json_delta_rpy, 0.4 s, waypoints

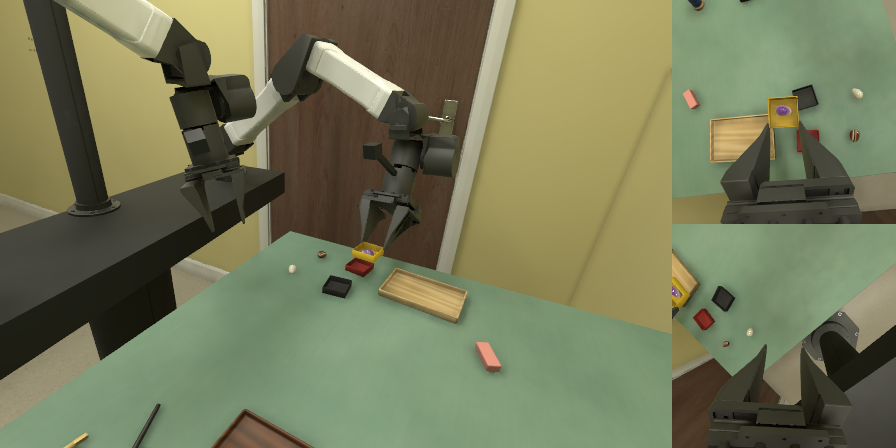R 290 -41 113, 27 1 -96, -81 -53 -24, 45. L 512 53 80, -5 -53 -85, -98 21 -7, 39. Camera 587 -454 334, -25 88 -41, 95 30 6

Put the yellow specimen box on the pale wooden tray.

{"right": {"rotation": {"roll": 0.1, "pitch": 0.0, "yaw": 0.1}}, "left": {"position": {"x": 58.0, "y": 17.4, "z": -10.3}, "rotation": {"roll": -0.1, "pitch": -1.1, "yaw": 14.6}, "grip": 0.47}}
